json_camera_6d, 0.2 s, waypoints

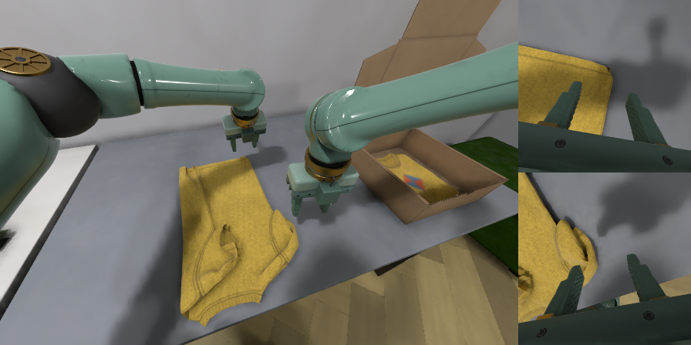R 112 79 381, 1 71 71, 99 -11 9, 55. L -48 -87 555, -9 43 90, 95 -22 20, 56. Base. Head 0 45. Camera 423, 0 -71 -71
{"right": {"position": [0.112, 0.079, 0.381], "rotation": [-0.136, -0.698, 0.703, 0.991, -0.105, 0.087], "gripper": 0.055}, "left": {"position": [-0.048, -0.087, 0.555], "rotation": [-0.290, -0.874, 0.390, 0.953, -0.225, 0.205], "gripper": 0.056}, "base": [0.000, 0.000, 0.000], "head": [-0.001, 0.786]}

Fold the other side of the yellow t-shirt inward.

{"right": {"position": [0.097, 0.095, 0.406], "rotation": [-0.256, -0.680, 0.687, 0.967, -0.190, 0.172], "gripper": 0.040}, "left": {"position": [-0.048, -0.076, 0.582], "rotation": [-0.290, -0.874, 0.390, 0.953, -0.225, 0.205], "gripper": 0.044}, "base": [0.000, 0.000, 0.000], "head": [0.000, 0.785]}
